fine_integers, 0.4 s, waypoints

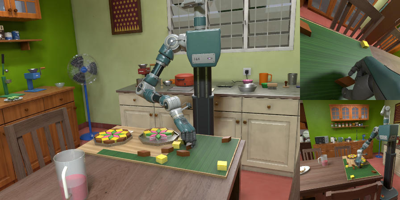R 458 -42 786, 0 0 -100, 67 75 0, 20, tips 15 23 124, 16 72 125, 6 43 74, -10 40 66, -21 39 59. Base. Camera 1658 109 1302, -94 -27 -22, -26 96 -6
45814,-4232,78593,11192,29331,-25,1969,1548,2288,12424,1554,7205,12523,598,4308,7420,-952,4027,6604,-2134,3935,5944,0,0,0

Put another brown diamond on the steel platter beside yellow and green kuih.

45814,-4232,78193,11190,29383,9,1152,1453,2812,12427,1540,6567,12528,595,4312,7434,-952,4027,6613,-2096,3942,5884,-35,52,-1
